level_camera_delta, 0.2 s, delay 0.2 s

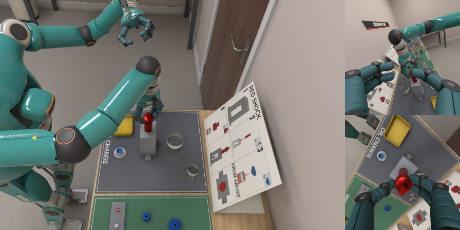R -34 765 587, -1 100 0, 75 1 66, 28, tips 0 -23 145, 12 22 146, -12 23 146. L -79 576 772, 23 13 -97, -89 43 -15, 31, tips 0 25 130, 12 -24 130, -12 -24 130. Base. Camera 972, 6 78 62, 100 -7 0

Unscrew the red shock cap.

R500500500500499500485t500511497i500491498m500491498 L500500500500500500501t500500500i500500499m500500499 B500500500
